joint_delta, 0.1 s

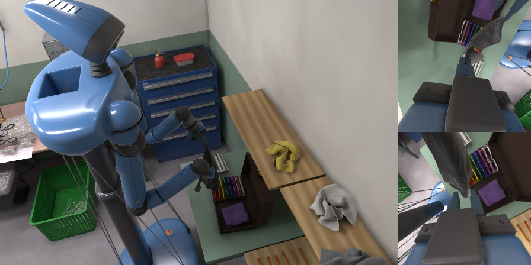R joints -9 -15 128 24 -95 -50, 374 -77 288, 21 44 -87, 90 -43 -1, 27. L joints -27 -4 138 -3 -109 -63, 407 63 381, 40 -15 -90, -92 -7 -39, 2. Torso joints 841. Base. Camera 201 -1064 1463, 12 75 -66, 97 -24 -9

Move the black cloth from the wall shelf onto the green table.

R518492493524515477505 L491509495488500506499 B500500500
